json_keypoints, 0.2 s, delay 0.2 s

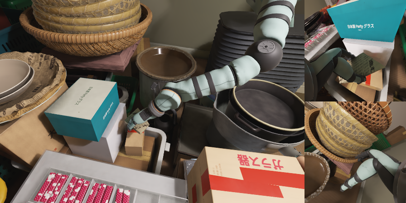R 531 31 857, 0 0 -100, 100 0 0, 81, tips 13 -10 103, 18 89 104, 3 90 105. L 571 583 400, 24 -31 -92, -66 -75 8, 57, tips 12 -7 104, 18 -79 107, 3 -73 106. Camera 462 956 921, 10 -69 -72, -98 -19 5
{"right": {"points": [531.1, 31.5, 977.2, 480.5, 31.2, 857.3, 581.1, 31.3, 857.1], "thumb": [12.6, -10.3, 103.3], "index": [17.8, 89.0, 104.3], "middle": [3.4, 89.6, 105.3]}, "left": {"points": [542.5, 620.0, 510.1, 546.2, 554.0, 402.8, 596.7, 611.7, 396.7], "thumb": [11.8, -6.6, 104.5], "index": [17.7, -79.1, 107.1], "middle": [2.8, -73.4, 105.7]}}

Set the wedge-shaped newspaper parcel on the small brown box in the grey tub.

{"right": {"points": [530.9, 31.2, 977.2, 480.4, 31.0, 857.3, 581.0, 31.1, 857.2]}, "left": {"points": [545.8, 620.0, 469.6, 554.3, 559.7, 361.5, 595.1, 606.6, 356.6], "thumb": [12.8, -17.8, 104.3], "index": [17.7, -75.9, 108.0], "middle": [3.3, -64.9, 104.6]}}
